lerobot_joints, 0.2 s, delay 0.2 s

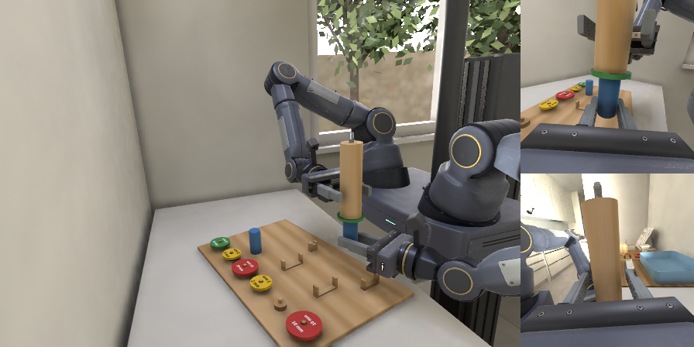R joints 2 57 20 118 87 53 10, 339 140 210, -13 99 0, 99 13 0, 64. L joints 90 76 45 128 32 31 18, 341 132 99, 48 -88 0, -88 -48 0, 31. Torso joints 516. Base. Camera 669 693 438, -23 -94 -27, -97 25 -7
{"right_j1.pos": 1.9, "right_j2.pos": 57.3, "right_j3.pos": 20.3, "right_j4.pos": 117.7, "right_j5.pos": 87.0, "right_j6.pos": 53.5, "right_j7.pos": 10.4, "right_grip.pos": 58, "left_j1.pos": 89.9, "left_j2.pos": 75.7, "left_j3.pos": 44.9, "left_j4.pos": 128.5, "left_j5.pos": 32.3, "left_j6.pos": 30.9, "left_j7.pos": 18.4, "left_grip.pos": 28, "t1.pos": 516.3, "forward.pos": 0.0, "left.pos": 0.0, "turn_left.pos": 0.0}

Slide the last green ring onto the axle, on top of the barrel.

{"right_j1.pos": 4.8, "right_j2.pos": 53.7, "right_j3.pos": 18.2, "right_j4.pos": 118.8, "right_j5.pos": 81.8, "right_j6.pos": 56.1, "right_j7.pos": 14.2, "right_grip.pos": 58, "left_j1.pos": 89.9, "left_j2.pos": 75.7, "left_j3.pos": 45.0, "left_j4.pos": 128.5, "left_j5.pos": 32.3, "left_j6.pos": 30.9, "left_j7.pos": 18.4, "left_grip.pos": 0, "t1.pos": 516.5, "forward.pos": 0.0, "left.pos": 0.2, "turn_left.pos": 0.0}
